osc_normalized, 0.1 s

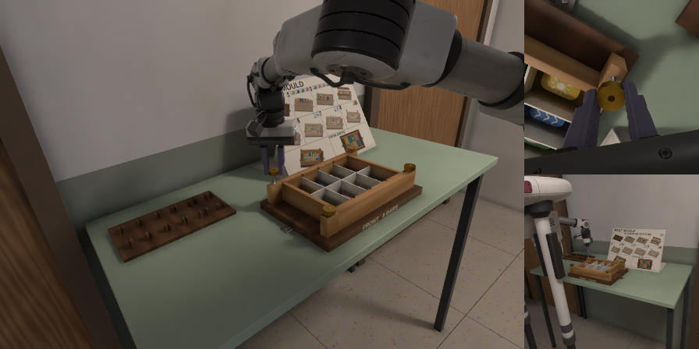R 727 168 112, 0 -1 -100, 75 66 0, 25. Base. Camera 168 612 445, 73 -53 -44, -61 -79 -7

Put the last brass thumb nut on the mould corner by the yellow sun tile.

[-0.001, 0.010, -0.010, 0.000, 0.000, 0.000, 0.76, 0.000, 0.000, 0.000]
